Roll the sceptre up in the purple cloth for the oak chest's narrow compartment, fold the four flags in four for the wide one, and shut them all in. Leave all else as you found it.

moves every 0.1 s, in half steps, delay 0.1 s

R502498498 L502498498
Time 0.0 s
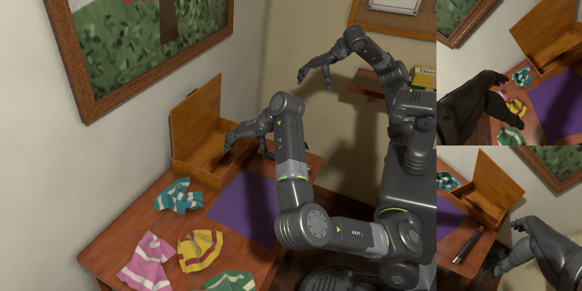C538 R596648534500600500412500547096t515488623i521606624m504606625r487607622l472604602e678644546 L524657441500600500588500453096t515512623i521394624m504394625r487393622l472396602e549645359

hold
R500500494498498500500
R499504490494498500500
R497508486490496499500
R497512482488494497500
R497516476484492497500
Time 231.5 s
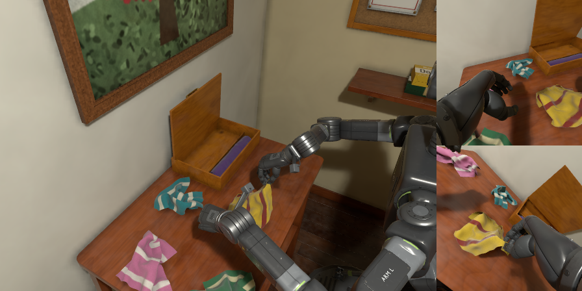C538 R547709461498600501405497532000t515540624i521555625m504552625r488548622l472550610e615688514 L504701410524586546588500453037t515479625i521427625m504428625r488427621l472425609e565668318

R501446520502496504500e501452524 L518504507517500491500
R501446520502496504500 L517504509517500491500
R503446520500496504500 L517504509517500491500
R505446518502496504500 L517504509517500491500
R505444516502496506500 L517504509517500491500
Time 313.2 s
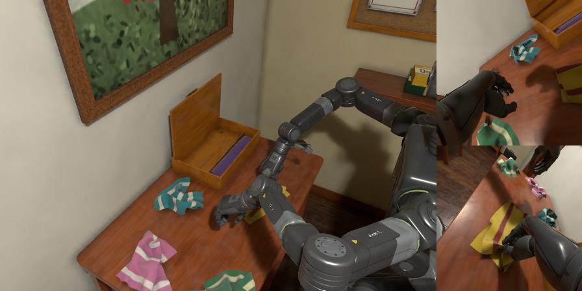C538 R558736484500600500433500426000t514536624i523546624m503546624r487547622l472549609e635660540 L512713419500600500592500461021t515471624i521435625m504435625r487435621l473433610e555643335

R526514532500496502500e527508516
R526506536e529508516
R528500538500496500500e531508516
R528502538500496498500e533510516
R528502538500494500500e531510514
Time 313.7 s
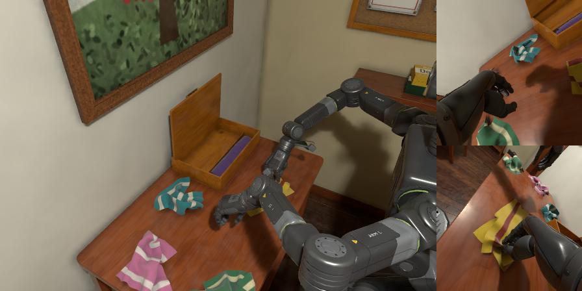C538 R564739493500600500435500424000t514536624i523546624m503546624r487547622l472549609e642663544 L513713419500600500592500461021t515471624i521435625m504435625r487435621l473433610e555643335

R528502538
R528500538500496500500
R528500540500496500500
R525500542
R524500540500498500500
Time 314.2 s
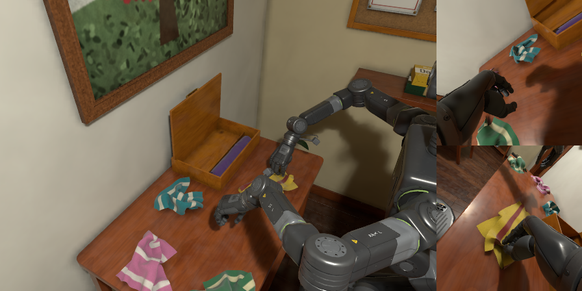C538 R571740503499600500438500421000t514536624i523546624m503546624r487547622l472549609e652665548 L513713419500600500592500461021t515471624i521435625m504435625r487435621l473433610e555643335

R524498540
R524498540500498500500
R524498540500498500500e526496508
R524498540500498500500
R524498542500498498500
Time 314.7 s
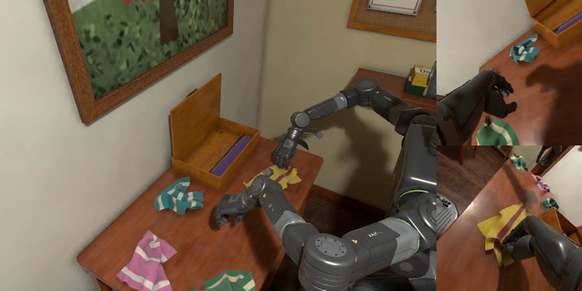C538 R577740514499600500440499420000t514536624i523546624m503546624r487547622l472549609e660666550 L513713419500600500592500461021t515471624i521435625m504435625r487435621l473433610e555643335

R524498540500498498500
R522498539500498500500
R524498542
R524498540500498500500
R524498538
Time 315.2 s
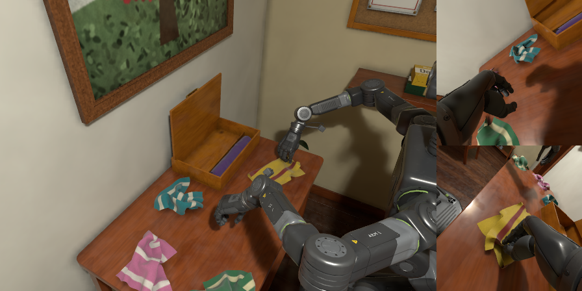C538 R583740525500600500441499419000t514536624i523546624m503546624r487547622l472549609e667667552 L513713419500600500592500461021t515471624i521435625m504435625r487435621l473433610e555644335

R522498537500498500500
R524498540500498500500e518496501
R524498542500498500500e514494501
R524498540
R524500540502498500500
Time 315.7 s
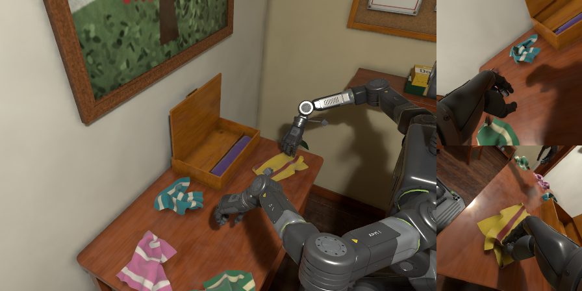C538 R589740536499600499443499418000t514536624i523545624m503546624r487547622l472549609e672667552 L513712419500600500592500461021t515471624i521435625m504435625r487435621l473433610e555643335

R522498537
R518498531500498500500
R515498523
hold
R504496502
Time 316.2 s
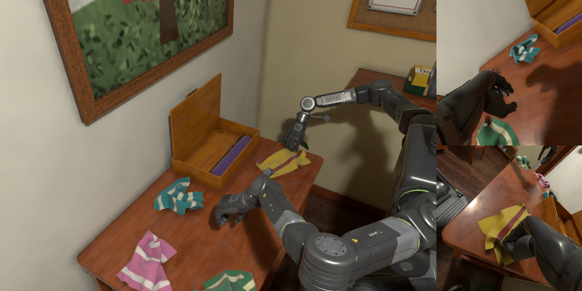C538 R593740544499600500444499417000t514536624i523546624m503546624r487547622l472549609e676667552 L513713419500600500592500461021t515471624i521435625m504435625r487435621l473433610e555643335

hold
hold
R500502498500504500500
R500506498500508500500
R502508500500508500500
R502508500500508500500
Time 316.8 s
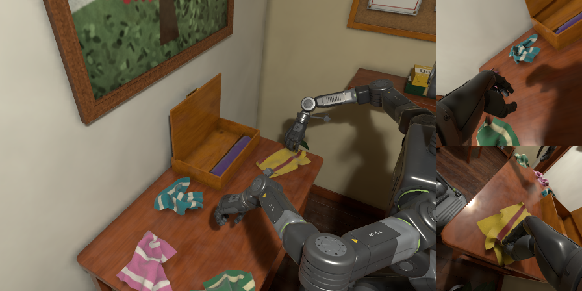C538 R593741544499600499441499419000t514536624i523546624m503546624r487547622l472549609e676668552 L513713419500600500592500461021t515471624i521435625m504435625r487435621l473433610e555643335

hold
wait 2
Rt503520493i497491496m501496498r500501500l500501500
Rt502509497i499501500m500506501r500509501l497508501
Rt502493500i500517502m500515501r498523502l498517501
Rt502483501i501526501m500524501r499522500l500524500
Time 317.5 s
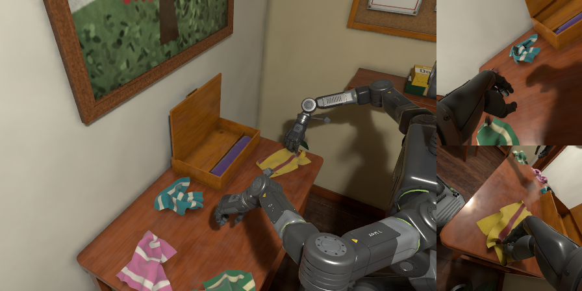C538 R593742544500600499439499421000t513537624i522547625m503547625r487549622l472551610e677668552 L513713419500600500592500461021t515471624i521435625m504435625r487435621l473433610e555643335

Rt502480501i500526500m501520501r501515499l502518499
Rt500487501i498518499m501514500r502508498
Rt500492500i498508499m501507499r501505499l501505499
Ri499501500
Ri500498501m500502500r500502500
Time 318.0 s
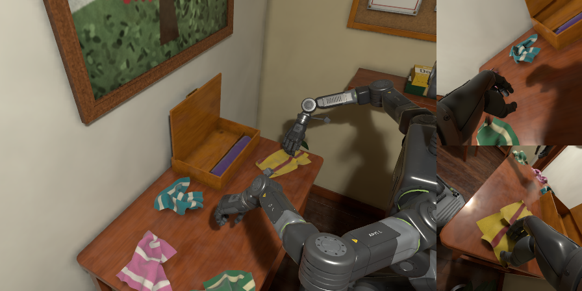C538 R593742544499600499439499421039t515520624i521576625m504572625r488573622l472574609e677668552 L513713419500600500592500461021t515471624i521435625m504435625r487435621l473433610e555643335

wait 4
Rt499500500
hold
hold
Rt500501500
hold
hold
Rt500501500
hold
Rt500501500
Rt500501500
hold
Rt500502501
R502494498500502500500 L504498502t500504500i500496500m500496500r500496500l500496500
R502478498500506500500 L511498513500504500500t500508500i500492500m500492500r500492500l500492500
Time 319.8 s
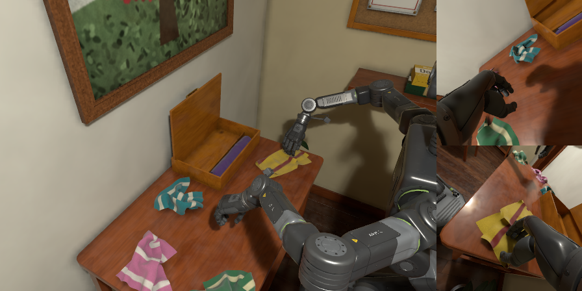C538 R593742544499600500439499421040t515519624i521574626m504574625r488574622l472576609e677668552 L513713419500600500592500461021t515471624i521435625m504435625r487435621l473433610e555643335

R502460500500510500500 L520496527500508500500m500492500r500492500
R506442502500516500500t500499499 L531494544500510500500
R510438503500522500500 L539494554500512500500e485486541
R508458502500528500500 L542494559500512500500e485484545
R506480500500532500500e528484500 L540494559500512500500e485486547
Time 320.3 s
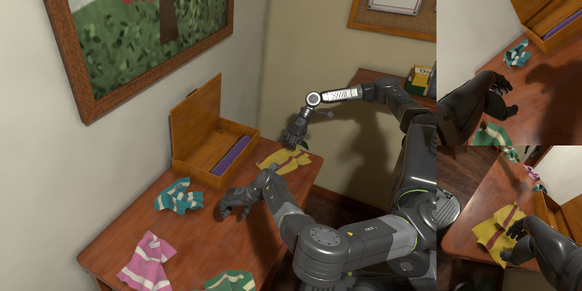C538 R594731545500600500430500429039t515520624i521574626m504574625r488574622l472576609e683664553 L518712428500600500589500455037t515479624i521427625m504427625r487426621l473425610e553642341

R504490498500532500500 L540494559500514500500e487488547
R504486500500532500500 L540494559502514500500
R506488500500534500500 L541496557502514500500
R506490498500534500500 L541496557500512500500
R506490498500532500500 L541494557500512500500
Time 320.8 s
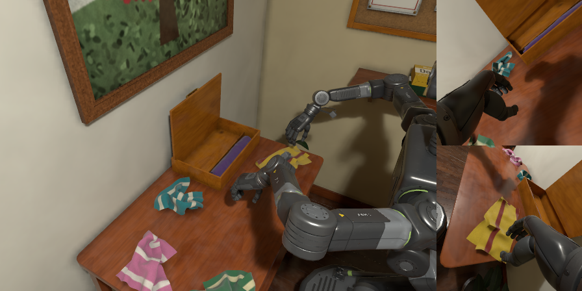C538 R595728545500600500412500453039t515519624i521574626m504574625r488574622l472576609e690661552 L529711444500600500583500444037t515479624i521427625m504427625r487426621l473425610e549639354

R504488498500532500500 L540494559502514500500e495492556
R504488498502534500500 L541494557502514500500e499486556
R506488498502534500500 L540496559500512500500
R506490500500534500500 L539498556500512500500
R506488500500534502500 L539500556500514500500
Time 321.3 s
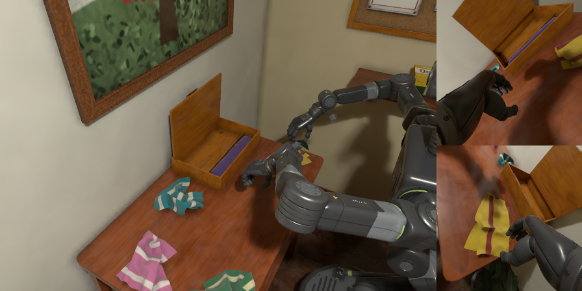C538 R597726545500600500402500481039t515519624i521574626m504574625r488574622l472576609e696660551 L539710460500600500576500435037t515479624i521427625m504427625r487426621l473425610e548637369

R506490498500534500500 L539506556502512500500
R506488498500532500500 L539512556502512500500
R506488498500532500500 L537514556502512500500e504508558
R506490498500534500500 L537514556500512500500e508504561
R506490498500534500500 L539514556500512500500e510508563
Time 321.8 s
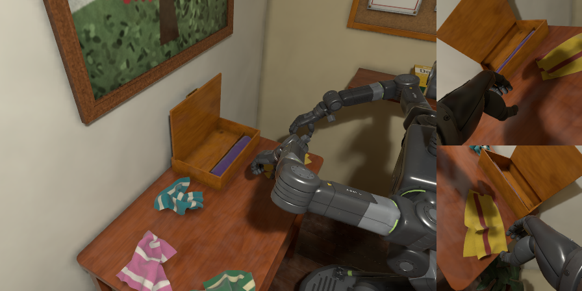C538 R598723546500600500401500512039t515519624i521574626m504574625r488574622l472576609e699660550 L549713476500600500568500427037t515479624i521427625m504427625r487426621l473425610e548639384

R506490498500534500500 L537514556500512500500e512518559
R506488500500534500500 L537514556502514500500e513518557
R506490500500534500500 L537514556502512500500e515516555
R506488498500534500500 L537512556502512500500e519514557
R506490498500530498500 L535514552500512500500
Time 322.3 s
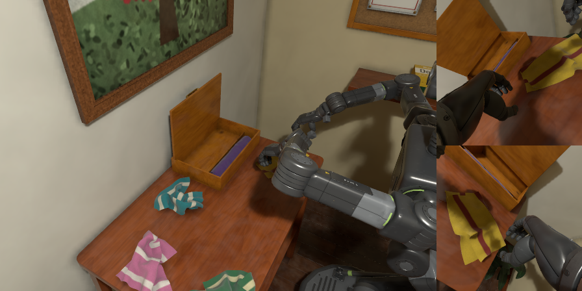C538 R599721547499600500409499542039t515519624i521574626m504574625r488574622l472576609e699660550 L559717492500600500559500419037t515479624i521427625m504427625r487426621l473425610e551642400

R504492498500524500500 L527510542502510500500
R502494498502518500500 L520506527502506500500
L509502513
hold
hold
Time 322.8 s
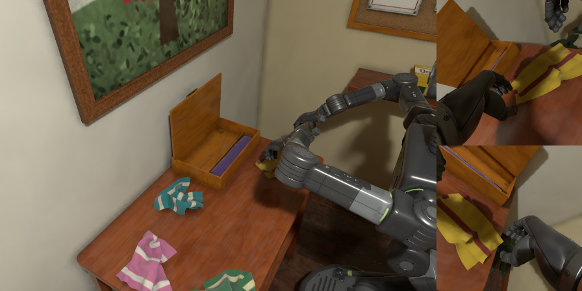C538 R600720547499600501419499559039t515519624i521574626m504574625r488574622l472576609e697659551 L565720502500600500553500415037t515479624i521427625m504427625r487426621l473425610e555646409

hold
hold
L500498496
R500498494 L498498494
hold
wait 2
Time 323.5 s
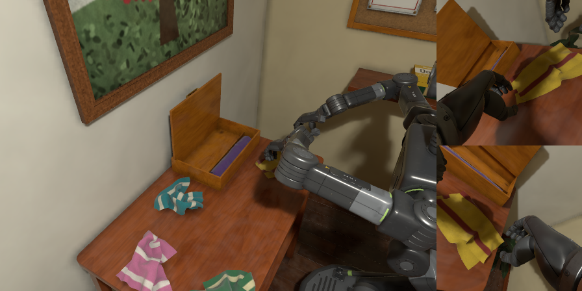C538 R600720546500600501419499559039t515519624i521574626m504574625r488574622l472576609e697659551 L565720502500600500553500415037t515479624i521427625m504427625r487426621l473425610e554646409

R500504496t500501500i500498499r500499500 L502504504500504500500
R500512492i500499499m500499500 L503512510500506500500
R499522488500498500500 L503522516500510500500
R499526486500496500500i500501500 L503528520500512500500
R499530486500496500500 L501530522500514500500
R499530484 L503530522502514500500e509520521
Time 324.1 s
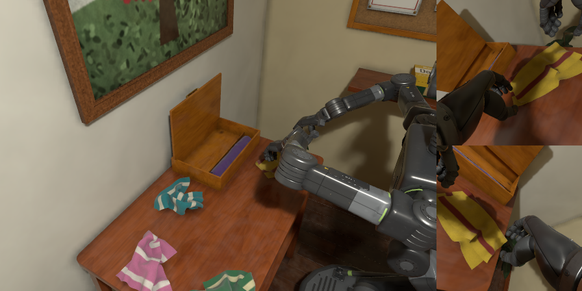C538 R600724545500600501418499558038t515520624i521573625m504573625r488574622l472576609e695660551 L565725505500600500548500412037t515479624i521427625m504427625r487426621l473425610e555650412

R499530484500498500500e490500503 L503530522502514500500
R499532484500496500500e486504501 L503530522500514500500
R499530486500496500500e490506501 L503532522500514500500e509540519
R501532486 L503532520502512502500e505556512
R501534490500498500500 L503538512e502562502
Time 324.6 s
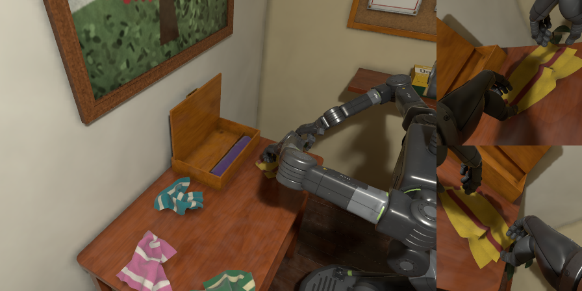C538 R600733541500600500417500555038t515520624i521573625m504573625r488573622l472576609e692662552 L566733512500600500536500407037t515479624i521427625m504427625r487426621l473425610e558657417

R498536494 L502534504502502500500e502556500
R500532496 L502530498e502546498
R500520498 L500520498e502532498
R502508498 L500510498
hold
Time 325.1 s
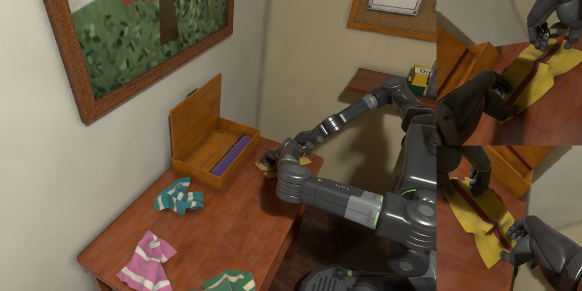C538 R599742540500600500416500554038t515520624i521573625m504573625r488573622l472576609e689664552 L566742514500600501533501406037t515480624i521427625m504427625r487426621l473425610e558669417

hold
hold
Rt500504500i500496500m500495500r500495500l501494500 Lt500495500i500505500m500505500r500505500l500504500
hold
R500504500r500495500 Li500505500m500505500r500505500
Rt500504500i500496500m500495500r500495500l500495500 Lt501496500i500505500m500505500r500505500l500505500
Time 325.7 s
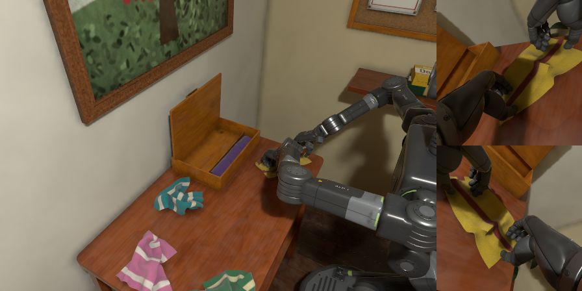C538 R599742540500600500416500554033t515522624i521571625m504570625r488570622l473572609e689664552 L566742514500600501533501406033t514478624i521430625m504430625r487430621l473428610e558670417

Ri500496500r500495500l500495500 Lt501496500i500505500m500505500r500505500
Rt500504500m500496500r500495500 Li500505500m500505500r500505500l500505500
Rt500505500i500496500m500495500r500495500l500495500 Lt501495500i500506500m500505500r500505500l500506500
Ri500496500r500495500l500496500 Li500506500m500505500r500505500l500506500
Rt501505500i500496500m500495500r500495500l500496500 Lt500495500i500506500m500505500r500505500l500506500
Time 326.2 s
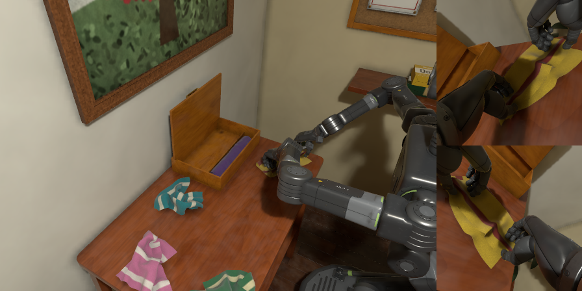C538 R599742540500600500416500554026t514524624i521566625m504564625r488563622l473565609e689664552 L566742514500600501533501406024t515475624i521435626m504437625r487437622l472434610e558670417

Rt501506500i500496500m500495500r500495500l500496500 Lt500495500i500507500m500505500r500505500l500506500
Ri500496500m500495500r500495500l500496500 Lt500495500i500507500m500505500r500505500l500506500
Rt500506500i500496500m500495500r500495500l500496500 Lt500494500i500508499m500505500r500505500l500506500
Rt500507500i500496500m500495500r500495500l500495500 Lt500494500i500508499m500505500r500505500l500506499
Rt500502500i500495500m500495500r500495500l500495500 Lt500494500i500508499m500506500r500505500l500506499
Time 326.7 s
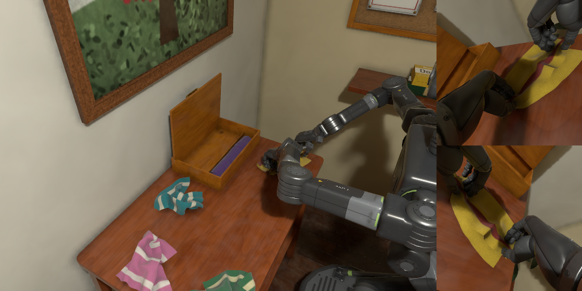C538 R599742540500600500416500554015t515528625i521560625m504557625r488555622l472559609e689664552 L566742514500600501533501406010t515469625i521443626m504445626r487444622l472444610e558670417

Ri500495500m500495500r500495500l500495500 Lt500493500i500506499m500506500r500505500l500505500
Ri500495500m500495500r500495500l500495500 Lt500493500i500506499m500506500r500506500
Ri500495500m500494500l500495500 Lt501489497i499505498m500503498
Ri500495499m500494499 Lt502480493i499511496m501506497
Ri500494499m500499499 Lt503472489i498514494m501508496
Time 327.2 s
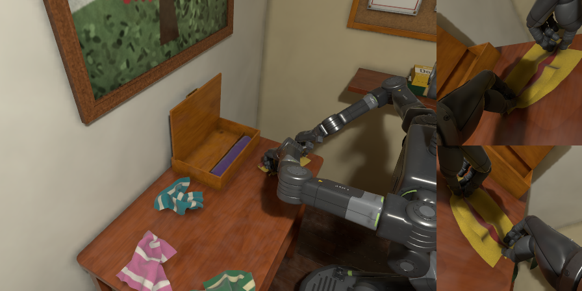C538 R599741540500600500416500554009t515528625i521553626m504551626r488548622l472551609e689664552 L566741514500600501533501406000t515466626i521451625m504451626r487451622l472451610e558670417

Rt501508498i500498499m500498499
Rt501516496i500495498m500496498
Rt502524493i499491496m501493497
Rt502525492i499491496m501493497
Rm501493497 Le502516498
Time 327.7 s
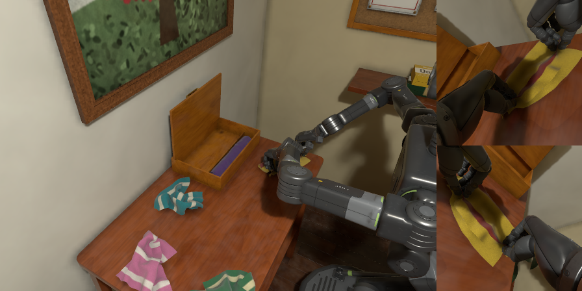C538 R599742540500600500416500554000t515532624i521547624m504548625r488547622l472549609e689664552 L566741514499600501533501406000t516466625i524452625m504451626r487452622l472451610e558670417

hold
Ri499490496 Le500522494
Rt502523492i499488495 L500510498
hold
hold
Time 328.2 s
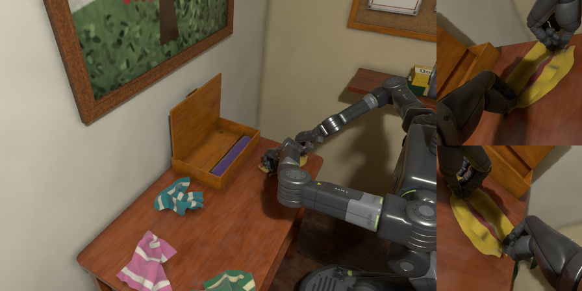C538 R599742540500600500416499554000t515534624i520550625m504548625r488547622l472549609e689664552 L566741514500600501533501406000t516466626i524452625m504451626r487452622l472451610e558673416

R500506500i500487495
Rt503523491
hold
Rt502524491
hold
L500510500
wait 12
R498498502500502500500 L498502498
R498490504 L496494498500498500500
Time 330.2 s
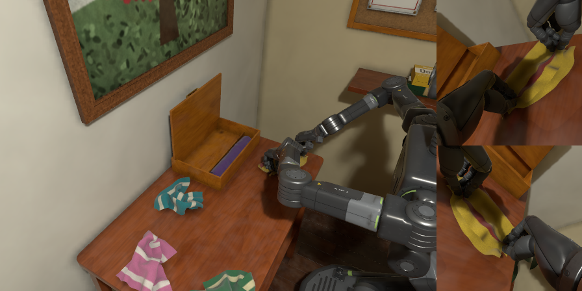C538 R599742540500600500416500554000t515534625i521549625m504548625r488547622l472549609e689664552 L566741514500600501533501406000t516466626i524452625m504451626r487452622l472451610e558673416

R500476508500502500500 L492480498500496500500
R500464508500502500500 L490466495500494500500
R502460508500504500500 L492460494500494500500
R502460506500504500500 L494460494500494500500
R500462508500504500500 L492462496500494500500
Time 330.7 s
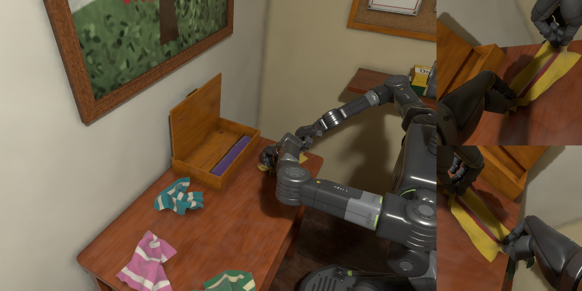C538 R599735543500600500418500557000t515534625i521549625m504548626r488547622l472549609e691663552 L564735514500600500537500407000t516465626i524452625m504451627r487453622l472451610e557670415

R499464510500504500500 L492464498500494500500
R499470510 L494470498500494500500
R502478506 L496478496
R502488502 L496488496
hold
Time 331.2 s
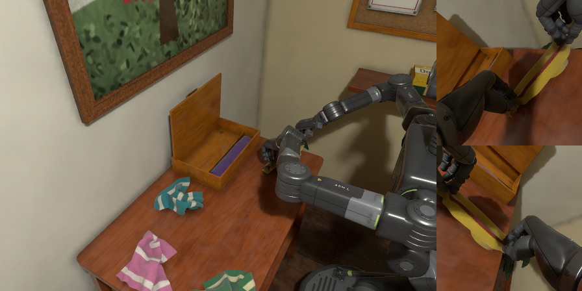C538 R598727545499600500419500558000t515534625i522549625m504548626r488547622l472549609e693661551 L563728514500600500541500409000t516465626i524452625m504450627r487453622l472451610e556665415

hold
hold
hold
hold
hold
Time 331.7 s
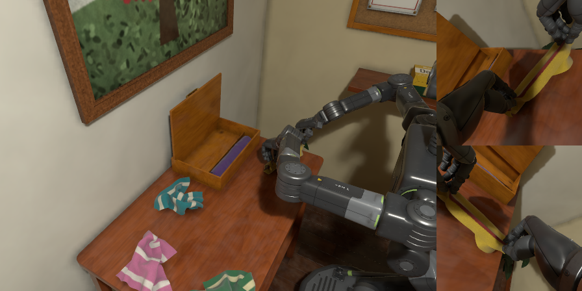C538 R598727545499600500419500558000t515534625i522549625m504548626r488547622l472549609e693661551 L563728514500600500541500409000t516465626i524452625m504450627r487453622l472451610e556665415

hold
hold
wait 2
R500490500 L498492494500498500500
R498482500 L498482494500496500500
R496472502502498500500 L500470492500494500500
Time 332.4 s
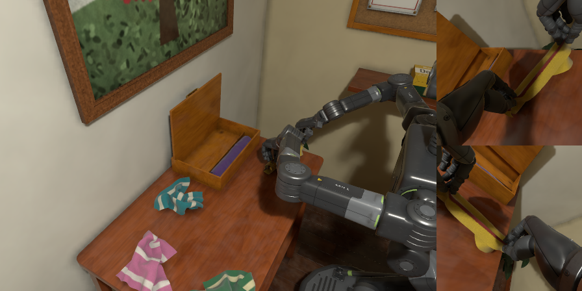C538 R598726545499600500419500558000t515534625i522549625m504548626r488547622l472549609e693661551 L563727514500600500542500409000t516465626i524452625m504450627r487453622l472451610e556665414

R496464502502496500500 L500464492500494502500
R496460504500494498500 L500462492500492502500e500472500
R494460504500494498500 L500460492500492500500
R494460504500494500500 L498460492500492500500
R494460502 L499460490500492500500
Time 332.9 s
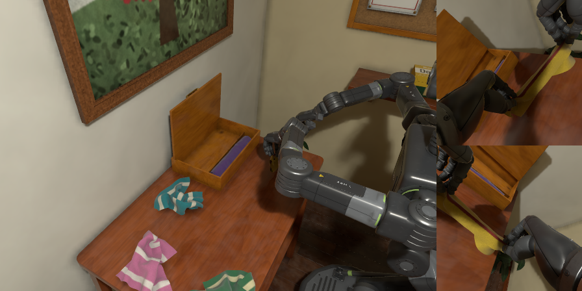C538 R596717546500600500417500555000t515534625i522549625m504549626r488547622l472549609e694659551 L563718513500600501547500412000t516465626i524452625m504450627r487453622l472451610e556659414

R494460502500496500500 L501460490500492500500
R494460502502494500500 L500462492500492500500
R496468502e496488500 L500468492
R496476502e496490500 L500476494500496500500
R498486500500498500500e500494500
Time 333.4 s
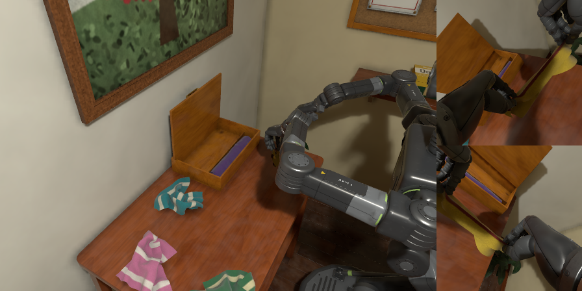C538 R595708547500600500415499552000t515534625i522549625m504549626r488547622l472549609e693656551 L563709512500600501552501415000t516465626i524452625m504450627r487453622l472451610e555654413

L498494496
hold
L500498496
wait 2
R496490492502500498500 L495496490500498498500
R489480483504498498500 L491492481504496494500
